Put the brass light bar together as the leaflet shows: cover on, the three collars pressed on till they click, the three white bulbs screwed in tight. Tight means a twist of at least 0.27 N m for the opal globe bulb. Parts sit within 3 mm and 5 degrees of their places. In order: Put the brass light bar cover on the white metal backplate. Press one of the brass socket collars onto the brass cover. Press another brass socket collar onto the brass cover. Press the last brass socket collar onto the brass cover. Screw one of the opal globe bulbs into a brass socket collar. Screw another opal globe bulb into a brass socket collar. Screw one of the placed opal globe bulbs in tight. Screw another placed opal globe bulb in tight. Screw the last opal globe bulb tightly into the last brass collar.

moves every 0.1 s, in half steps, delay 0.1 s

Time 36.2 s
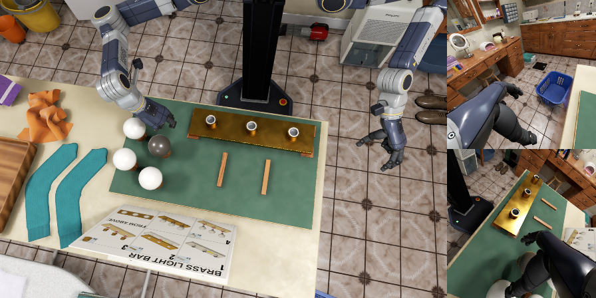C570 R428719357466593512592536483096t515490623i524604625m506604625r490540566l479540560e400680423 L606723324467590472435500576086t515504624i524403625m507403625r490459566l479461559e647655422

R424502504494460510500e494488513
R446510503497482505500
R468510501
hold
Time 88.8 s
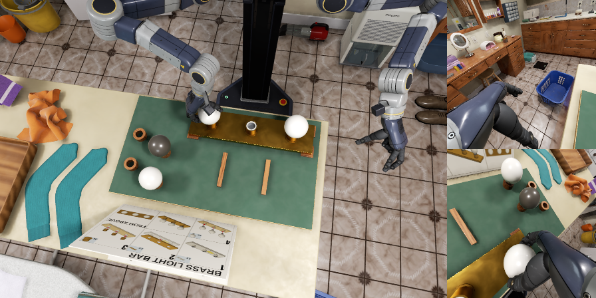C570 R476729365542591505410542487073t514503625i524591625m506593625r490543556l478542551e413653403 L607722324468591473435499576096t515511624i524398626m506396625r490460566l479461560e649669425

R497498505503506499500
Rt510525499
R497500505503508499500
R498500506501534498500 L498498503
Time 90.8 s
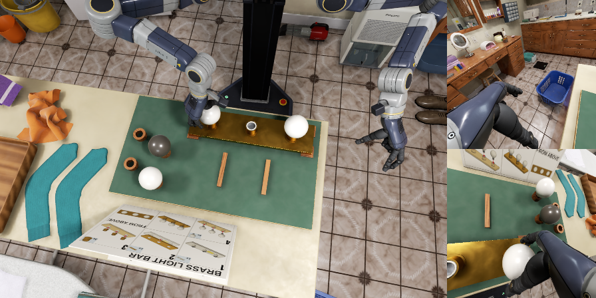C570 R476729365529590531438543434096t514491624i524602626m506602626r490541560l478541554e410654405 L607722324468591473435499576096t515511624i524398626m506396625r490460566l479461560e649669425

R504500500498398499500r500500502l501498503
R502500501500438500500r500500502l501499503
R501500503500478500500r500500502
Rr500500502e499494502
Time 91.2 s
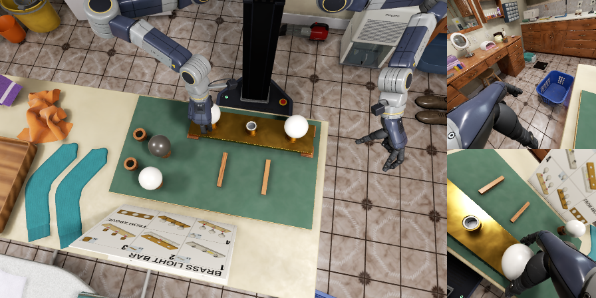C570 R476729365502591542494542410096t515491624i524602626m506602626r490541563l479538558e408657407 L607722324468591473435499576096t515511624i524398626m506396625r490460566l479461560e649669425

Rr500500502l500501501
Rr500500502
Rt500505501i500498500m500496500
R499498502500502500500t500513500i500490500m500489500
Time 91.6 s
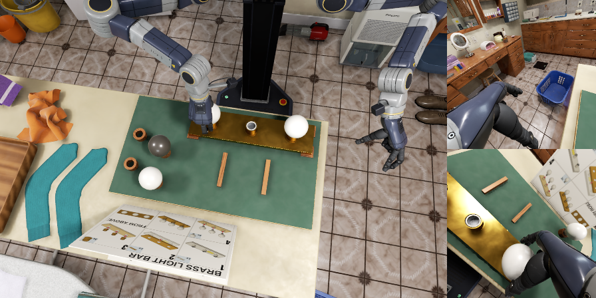C570 R476729365502591542496542409096t515491624i524602626m506602626r490540565l479539559e408656408 L607722324468591473435499576096t515511624i524398626m506396625r490460566l479461560e649669425

R499498502500506500500i500490500m500489500
R499498502500508500500t500509499i500490499m500489499
R499500502500508500500t500499500i500495500m500499500
R497500501500516500500t501508501i500499500m500497500r500500499l500500499
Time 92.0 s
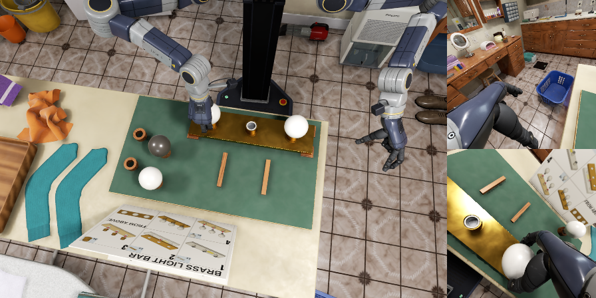C570 R476729365503591542493542410076t514501624i524592626m506592625r490540566l479539559e408656407 L607722324468591473435499576096t515511624i524398626m506396625r490460566l479461560e649669425

R496498502500528500500t502519501i499495501m500493500r500500497l500500497
R495498504500550500500t503527500i499492501m500489499
R495500504500570500500t505525500i499491501r500500497l501501497e508488491
R496500502500578500500t509524499i499489500m500488498r500500497l501501498
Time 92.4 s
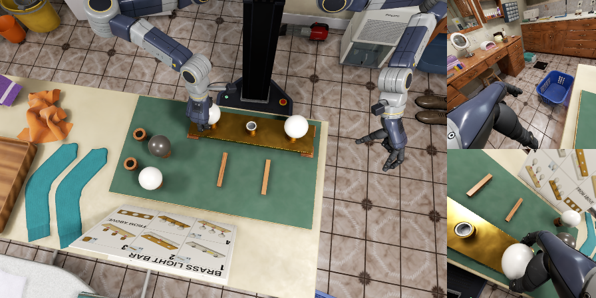C570 R475729365513590541473543414074t510503624i524592626m506591625r490540563l479539557e409656407 L607722324468591473435499576096t515511624i524398626m506396625r490460566l479461560e649669425

R499500502500572500500t515523500m499488499l501501498
R502500501499544502500t518523499i498488500r500500497l500500498
R506500499499518502500t523523500l500500498
Rt524523499i497489500m499492499r500501497l500500498
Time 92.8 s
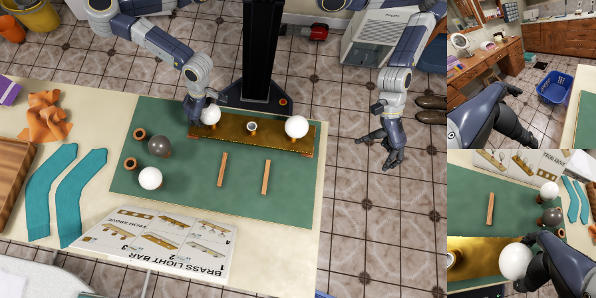C570 R474729366530591531437543435068t503506623i525590626m506588625r490540560l479540554e409654406 L606722325468591473435500576096t515511624i524398626m506396625r490460566l479461560e649669425

hold
R509500496500508500500t524523499i496489500l500501498
R509500496500534500500r499501498e510494488
R508500498500556500500e515490484
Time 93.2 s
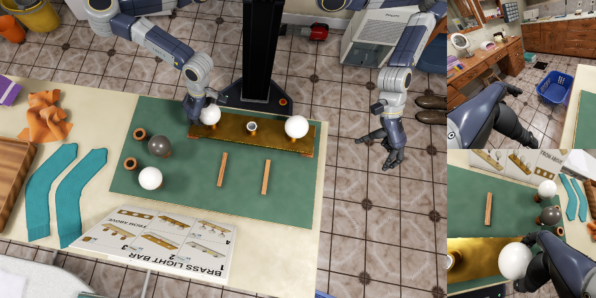C570 R474729366530590530435543437068t504506623i524591626m505587625r491541558l479541552e410654406 L606722325468591473435500576096t515511624i524398626m506396625r490460566l479461560e649669425

R507500497499544502500
hold
hold
hold
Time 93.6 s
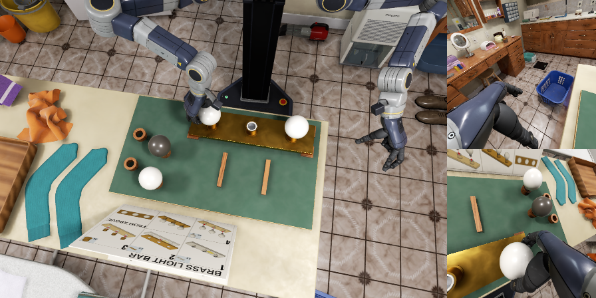C570 R475729366537591521421542455072t510504624i523592625m505589625r490542556l478541551e411653405 L607722324468591473435499576096t515511624i524398626m506396625r490460566l479461560e649669425

Rt514518500i498491501m500493500r500501500
R503500495t505506501i499497500m500498500
Rt500499500i500501500m500501500r500499500
Rt500498500i500502500m500502500r500499500
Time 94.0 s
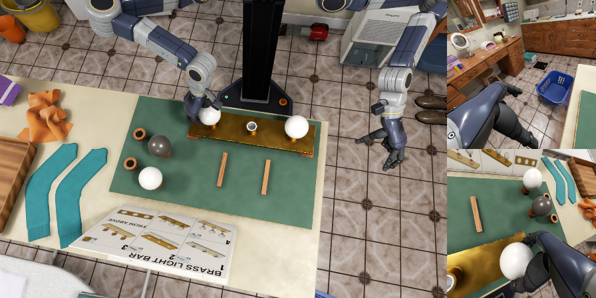C570 R475729366537591521421542456073t510502624i522592625m504589625r490542556l478541551e411653405 L607722325468591473435499576096t515511624i524398626m506396625r490460566l479461560e649669425

Rt500498500i500504500m500503500
Rt501497500i500505500m500504500
Rt504489499i501510499m501513500r500499504l500500503
Rt505489499i501507499l500499503
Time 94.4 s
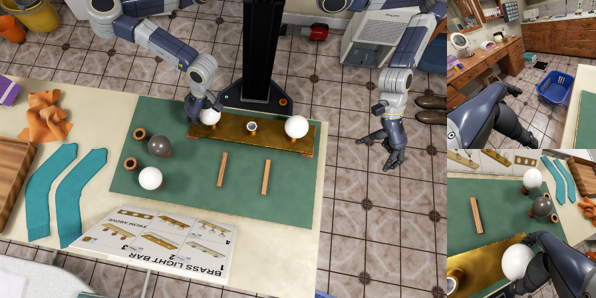C570 R475729365537591520420542457082t509498624i522597625m504594625r490541556l478541551e412653404 L607723324468591473435499576096t515511624i524398626m506396625r490460566l479461560e649669425

Rt504493500i501505500r500499507l501498506
Rt503498500m501502500
Rr500500504l500500503
Rr500500502l500500502
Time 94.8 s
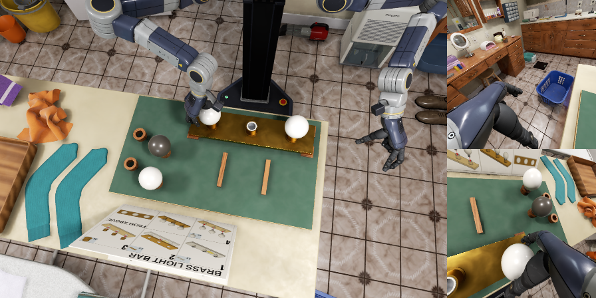C570 R475729365537591520420542457096t514488623i523604625m506604625r490540564l479539557e412653404 L607722324468591473435499576096t515511624i524398626m506396625r490460566l479461560e649669425

R497494501r500500502l500500502
R489474498
R483448494498498499500e488496519
R483418489498486499500e485506519
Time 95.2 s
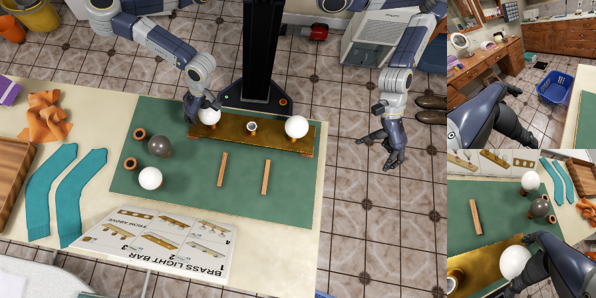C570 R474725364537591520420542457096t515489623i523604625m506604625r490540566l479539559e411652405 L607722324468591473435499576096t515511624i524398626m506396625r490460566l479461560e649669425

R480404483500472500500e486512515
R459434452503462499500
R435476420501456498500
R421502404500454500500
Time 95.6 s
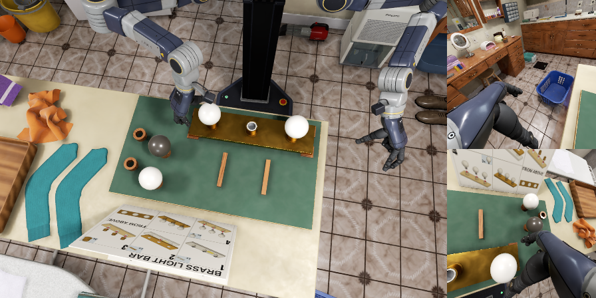C570 R466709356532590529432543440096t515489623i523604625m506604625r490540566l479539559e408654409 L607722325468591473435499576096t515511624i524398626m506396625r490460566l479461560e649669425

R418512402500454500500e503524488
R421516402498454499500e512520477
R419518403497454501500e520518468
R421518404497454501500
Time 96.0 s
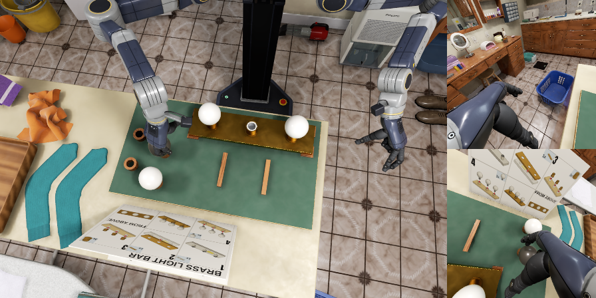C570 R448712335521590538458544421096t515489623i523604625m506604625r490540566l479539559e409659406 L607722324468591473435499576096t515511624i524398626m506396625r490460566l479461560e649669425

R423516405497456501500
R431518415497460501500
R442520427497466501500
R454522442497476501500
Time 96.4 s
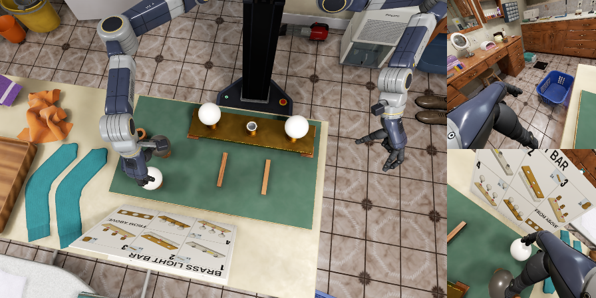C570 R432715315508590543485543411096t515489623i523604625m506604625r490540566l479539559e417663395 L607722324468591473435499576096t515511624i524398626m506396625r490460566l479461560e649669425

R465526458496486502500
R477520476
R491508492
hold
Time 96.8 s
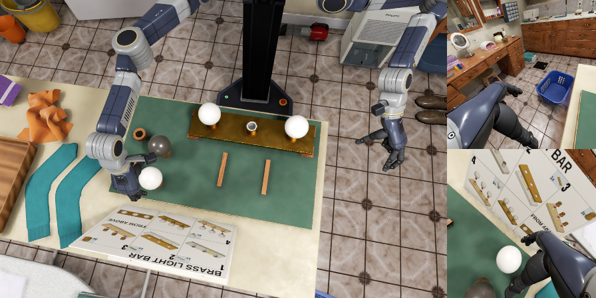C570 R425720306504591542493542410096t515489623i523604625m506604625r490540566l479539559e428666386 L607722324468591473435499576096t515511624i524398626m506396625r490460566l479461560e649669425

R500500504500500500500
hold
hold
hold
hold
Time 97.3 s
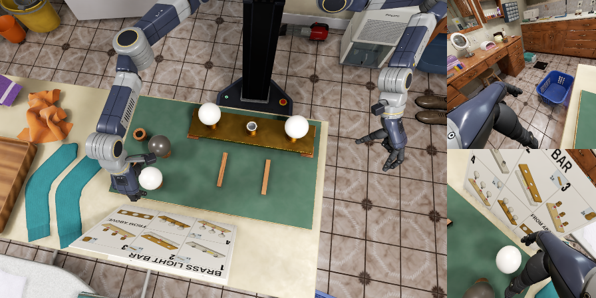C570 R425720306504591542493542410096t515489623i523604625m506604625r490540566l479539559e429666386 L607722324468591473435499576096t515511624i524398626m506396625r490460566l479461560e649669425

hold
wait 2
R501524506t500505501i500496500m500495500
R501552506t500508502i500496501m500496500
R500564507t500505501i500497500e496528507
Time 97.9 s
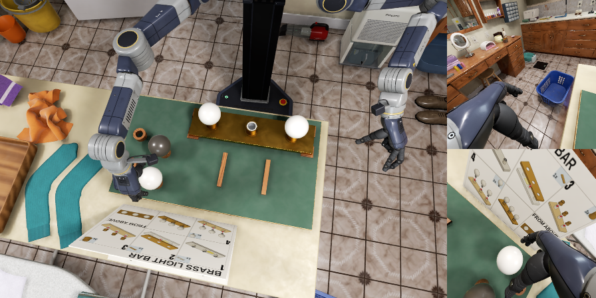C570 R425724307504591542493542410095t515491624i523601625m506602625r490540566l479539559e428667386 L607722324468591473435499576096t515511624i524398626m506396625r490460566l479461560e649669425

R500562512499500502500t500506502i500497501m500497501
R501550517t500513503i500493502m500493501r500500497l500500498
R501536517t500499500i500499500m500498500r500501500l500499500
R500518512t500505501i500496500m500496500r500501499l500500499
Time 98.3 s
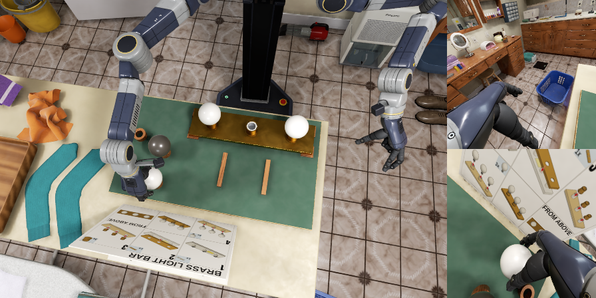C570 R425736309503591542493542410079t515502627i523596627m506596626r490540565l478539558e425674389 L607722324468591473435499576096t515511624i524398626m506396625r490460566l479461560e649669425

Rt500512501i500494501m500493500r500500497l501500497
Rt500495498i500504499m500503500r500500501l501500501
Rt500491498m500506500l500500502
R501500503t500493498i500504499m500499499
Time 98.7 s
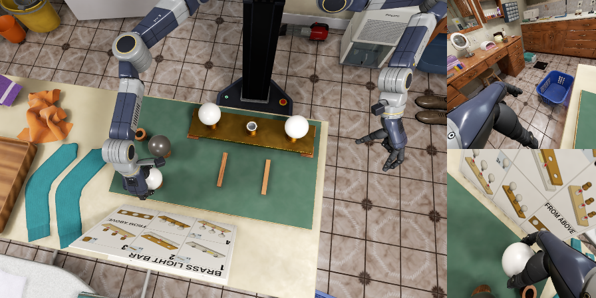C570 R425738310503591542493542410080t515501626i523596626m506596626r490540564l479539558e424675390 L607722324468591473435499576096t515511624i524398626m506396625r490460566l479461560e649669425

Rt500510502i500495501m500489499r500500499l500501499
Rt501525502i500487502m500483499r500500497l501500497
Rt500503499i500494499m500497500r500500501l501500500
Rt500491498i500494498m501500500r500500502
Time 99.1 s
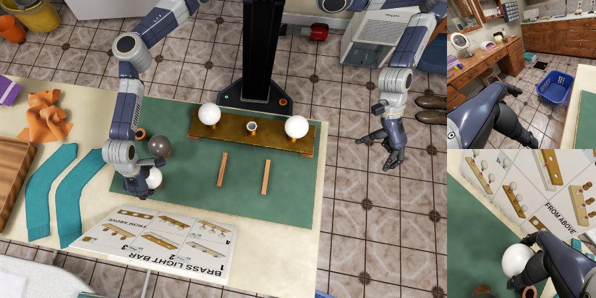C570 R425738310503591542493542410075t515502626i524592627m506592625r490540564l479539558e424675390 L607722324468591473435499576096t515511624i524398626m506396625r490460566l479461560e649669425

Rt500501500i500502500m500494500r500500501l500500501
Rt500517502i500499501m500490499r500500497l500500498
Rt501533500i499490501m500482498
R501494503t501530499r500500497l501500497
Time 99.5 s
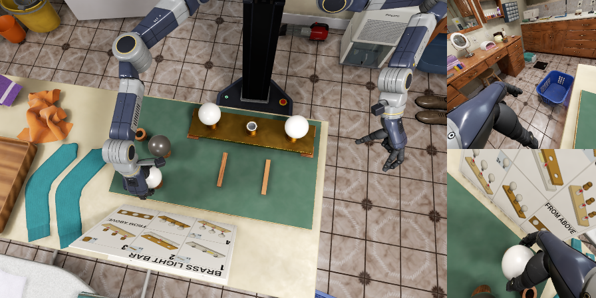C570 R425738310503591542493542410076t515500626i524592626m506589625r490540564l479539558e424675390 L607722324468591473435499576096t515511624i524398626m506396625r490460566l479461560e649669425

R499476502m500482497r500500497
R502452504500494500500t500527499m500481497l501501498
R524434515500462500500r500500497l500500498
R548432529500428500500l500500498e486468510
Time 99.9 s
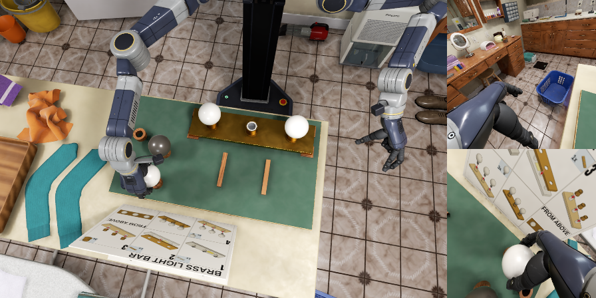C570 R426731310500591542498542409073t516501626i523589626m506590625r490540561l479540555e424673390 L607722324468591473435499576096t515511624i524398626m506396625r490460566l479461560e649669425

R573450542498410499500t499527499r500501497l500500498
R589476554501402498500
R595488559501398498500e492508509
R597488560501398498500m500482497r499501498l500501499e498504503
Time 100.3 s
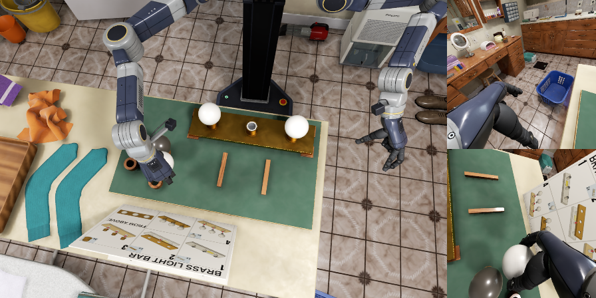C570 R442722319473591532557542430073t515501625i523589626m506589625r490541558l479540553e419669393 L607722324468591473435499576096t515511624i524398626m506396625r490460566l479461560e649669425

R594488560500400500500e505504496
R594488560501398498500e511502490
R594488560501398498500r500501499l500501499e518498483
R592490561503398499500e525502480
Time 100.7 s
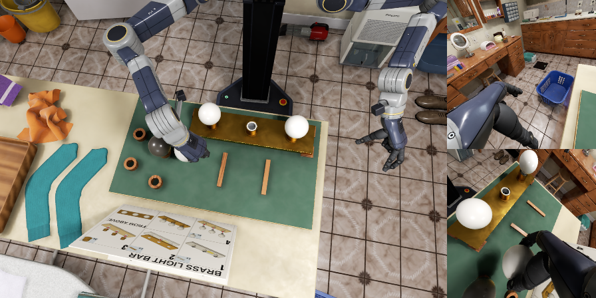C570 R463720331458591503590542491073t515501625i523589626m506589625r490542557l478541552e419669393 L607723324467591473435499576096t515511624i524398626m506396625r490460566l479461560e649669425

R592488561503398499500e530500476
R590488560501400498500e537500472
R587488561500400500500e540498471
R585490559500400500500e545498470
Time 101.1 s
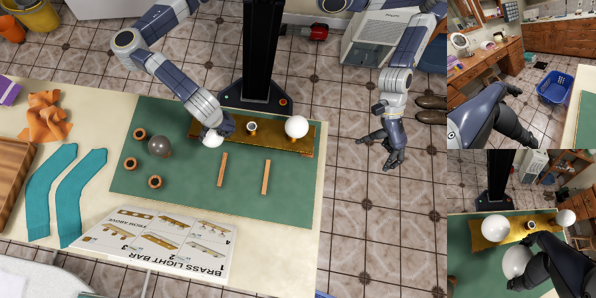C570 R483717343468591473570542557073t515501625i523589626m506589625r490542556l478542551e425669388 L607722324468591473435499576096t515511624i524398626m506396625r490460566l479461560e649669425

R585492557501400498500e555496466
R584494554503400499500e559492467
R575500550502408501500e555472473
R565508544500420500500e549474479
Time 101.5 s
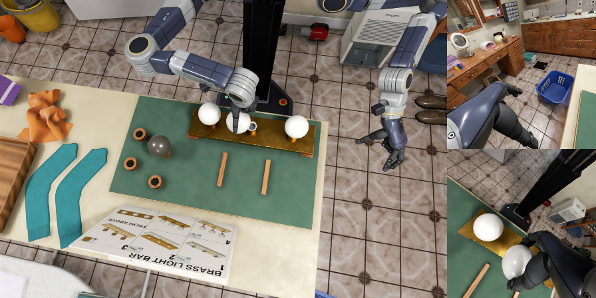C570 R504716354495591458510542590073t515501625i523589626m506589625r490542556l478542551e437668381 L607722324468591473435499576096t515511624i524398626m506396625r490460566l479461560e649669425

R544516531500442500500
R524522518501466498500
R508516510501484498500
hold
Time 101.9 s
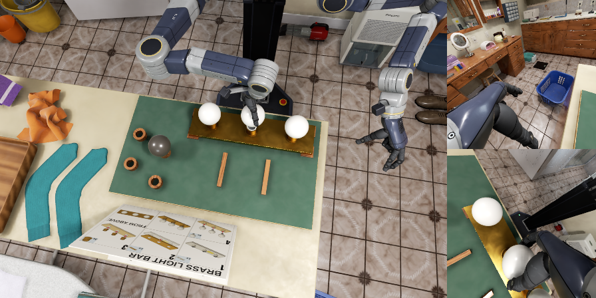C570 R513720360511591460475542587073t515501625i523589626m506589625r490542556l478542551e445666378 L607722324468591473435499576096t515511624i524398626m506396625r490460566l479461560e649669425

hold
hold
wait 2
R497500501
R496500500
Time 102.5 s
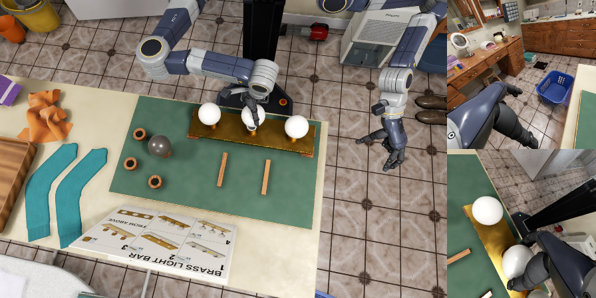C570 R513720360512591460475542587073t515501625i523589626m506589625r490542556l478542551e445666378 L607722324468591473435499576096t515511624i524398626m506396625r490460566l479461560e649669425

hold
hold
hold
R498504503496500500500
R496512502491500499500
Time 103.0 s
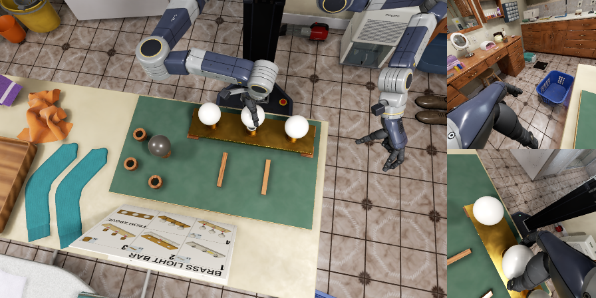C570 R513720359512591460475542587073t515501625i523589626m506589625r490542556l478542551e445666378 L607722324468591473435499576096t515511624i524398626m506396625r490460566l479461560e649669425

R496518502
R498520503
R498520503
R499518502
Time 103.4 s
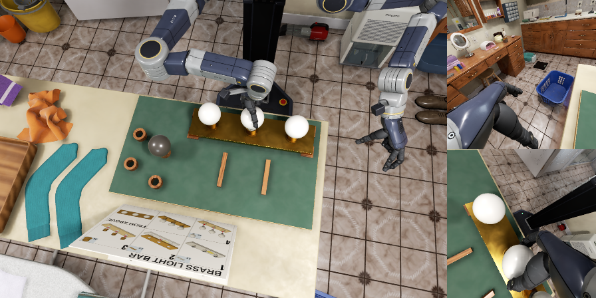C570 R512724359512589456475545586073t515501625i523589626m506589625r490542556l478542551e444668378 L607722324468591473435499576096t515511624i524398626m506396625r490460566l479461560e649669425

R498512503
hold
hold
hold
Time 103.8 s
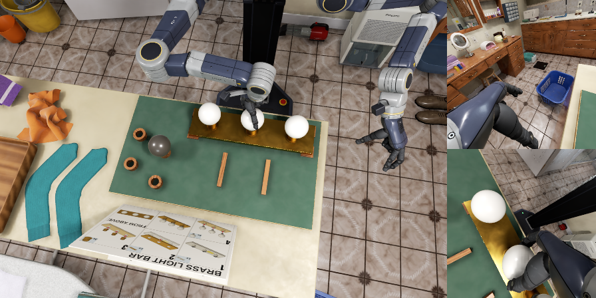C570 R513726359512589456475546585074t515500625i523588626m506589625r490542556l478542551e444670378 L607722324468591473435499576096t515511624i524398626m506396625r490460566l479461560e649669425

R503500502502550501500e504496498
R508500503503600499500t501527499i500493500r500501500
R509500501503616499500e503504499
R510500499501618498500t502526500m500483498e500500500
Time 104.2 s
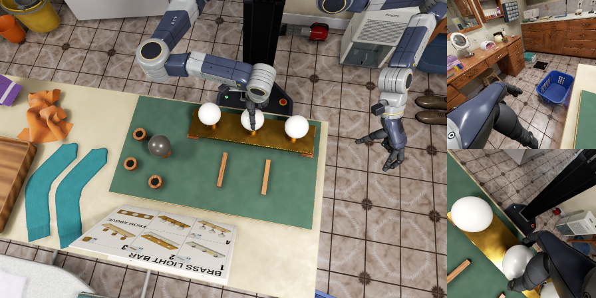C570 R513726360496589454508546588073t514500625i524589626m506589625r490543556l478542551e444670378 L607723324467591473435499576096t515511624i524398626m506396625r490460566l479461560e649669425

R509502496500618500500e493500503
R506500494501616498500e491498504
R504500490501616498500t503525500e484496506
R502500489501618498500e484496506
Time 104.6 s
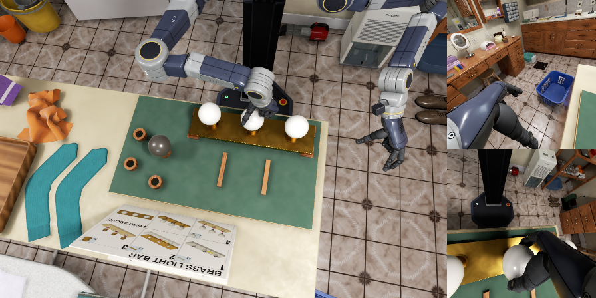C570 R514726360462589475574546549074t514501625i524589626m507589625r490543556l478542551e443669379 L607722324468591473435500576096t515511624i524398626m506396625r490460566l479461560e649669425

R499502490499618497500e484492506
R496500491498616499500e484490506
R494500491501616498500e487490506
R491500492499618497500e483484508
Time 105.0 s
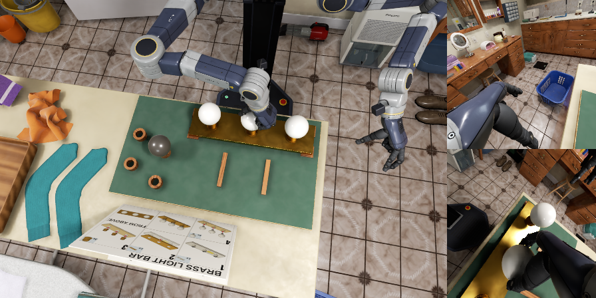C570 R515727359456589514585546473074t516500625i524589626m507589625r490543556l478542551e440667380 L607722324467591473435499576096t515511624i524398626m506396625r490460566l479461560e649669425

R490500494498618499500e486482507
R489500495498616499500e492486505
R488500497498616499500e496490502
R486502500498616499500e496488502
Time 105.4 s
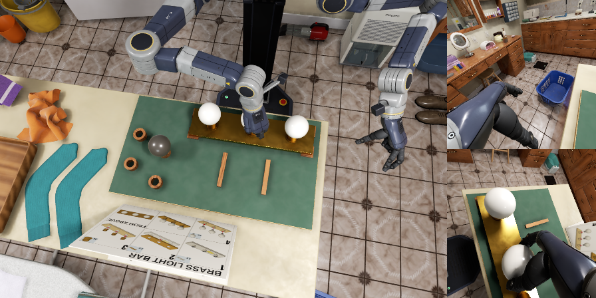C570 R514727358484589543532546417074t516500625i524589626m507589625r490543556l478542551e438664381 L607722324467591473435499576096t515511624i524398626m506396625r490460566l479461560e649669425

R486500503498616499500e506490499
R487500506499618502500e507494497
R488500507499618502500t499525500i498493500m499484497e513498494
R489500510499616502500e510500495
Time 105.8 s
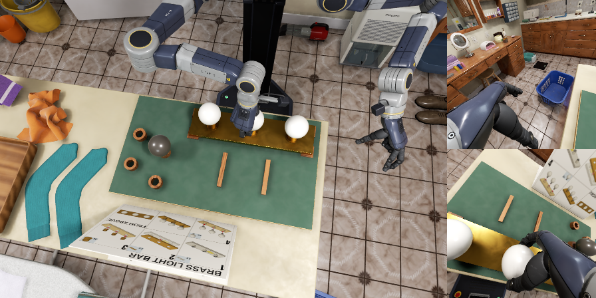C570 R513727357524589539455546423074t517500625i524589626m507589625r490543556l478542551e438662381 L607722324468591473435499576096t515511624i524398626m506396625r490460566l479461560e649669425

R491500511500616500500e513500494
R492500512499608502500e513502494
R495500508499568502500
hold
